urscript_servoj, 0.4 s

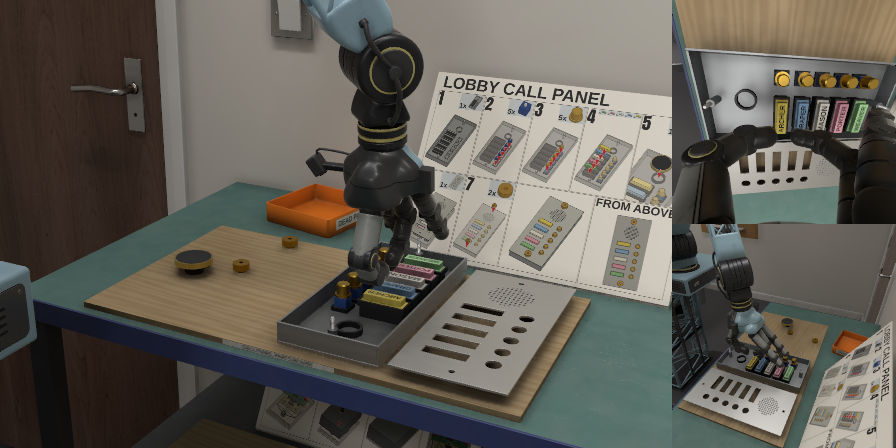R joints 27 31 -8 116 16 29 -46, 579 -324 85, 12 -1 -99, 99 -1 12, 16, tips 0 -21 158, 30 113 167, 0 18 160, -30 118 163. Torso joints 529. Camera -432 -747 557, 84 41 -35, 44 -90 1
servoj([0.4667, 0.5352, -0.1440, 2.0177, 0.2744, 0.5081, -0.8093])
rq_move(229)
set_thumb([0.000, -0.021, 0.158])
set_index([0.030, 0.113, 0.167])
set_middle([0.000, 0.018, 0.160])
set_ring([-0.030, 0.118, 0.163])
set_torso([0.529])

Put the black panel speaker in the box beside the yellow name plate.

servoj([0.4638, 0.5314, -0.1470, 2.0162, 0.2711, 0.5144, -0.8060])
rq_move(228)
set_thumb([0.000, -0.020, 0.158])
set_index([0.030, 0.124, 0.157])
set_ring([-0.030, 0.124, 0.158])
